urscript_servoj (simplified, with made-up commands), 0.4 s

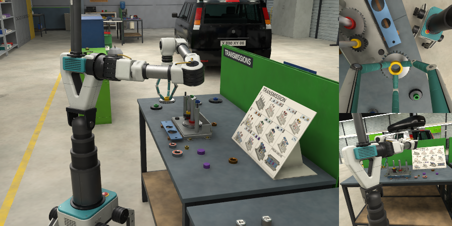R joints 84 85 -63 126 -82 103 145, 351 -330 141, 0 1 -100, 21 98 1, 30, tips 0 -21 198, 19 11 198, -19 11 199. Torso joints 282. Base. Camera -1268 -1204 665, 84 44 -32, 47 -88 0
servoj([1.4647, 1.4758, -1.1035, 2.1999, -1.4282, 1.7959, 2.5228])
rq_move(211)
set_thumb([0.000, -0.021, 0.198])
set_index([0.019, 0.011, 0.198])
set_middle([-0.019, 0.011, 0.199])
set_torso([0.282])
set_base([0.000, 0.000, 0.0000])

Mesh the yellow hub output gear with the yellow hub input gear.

servoj([1.5452, 1.6334, -0.9859, 2.0923, -1.3265, 1.9711, 2.3450])
rq_move(232)
set_thumb([0.000, 0.009, 0.187])
set_index([-0.020, -0.011, 0.179])
set_middle([0.020, -0.012, 0.180])
